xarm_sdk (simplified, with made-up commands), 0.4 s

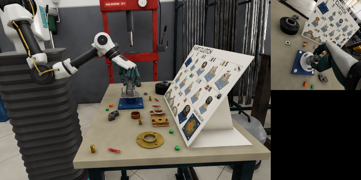R 471 -347 958, 1 0 -100, 88 -47 1, 30, tips 14 24 124, 24 69 125, 6 70 126, -10 43 56, -22 42 51. Base. Camera 343 -1102 1185, 19 93 -32, 97 -22 -5
arm.set_servo_cartesian([471.5, -346.9, 958.4, 179.3, -0.1, 61.8])
arm.set_gripper_position(269)
arm.move_thumb(14.4, 23.9, 124.2)
arm.move_index(23.8, 68.8, 124.8)
arm.move_middle(6.1, 69.8, 125.6)
arm.move_ring(-9.9, 43.1, 55.8)
arm.move_little(-21.9, 41.9, 51.0)
base.move(0.0, 0.0, 0.0)

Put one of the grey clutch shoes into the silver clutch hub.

arm.set_servo_cartesian([470.5, -347.7, 962.5, 179.4, -0.1, 61.8])
arm.set_gripper_position(374)
arm.move_thumb(15.0, 17.5, 124.2)
arm.move_index(23.8, 75.2, 124.8)
arm.move_middle(6.2, 75.1, 125.2)
arm.move_ring(-9.8, 41.0, 63.1)
arm.move_little(-21.6, 39.5, 57.1)
base.move(0.0, 0.1, 0.0)
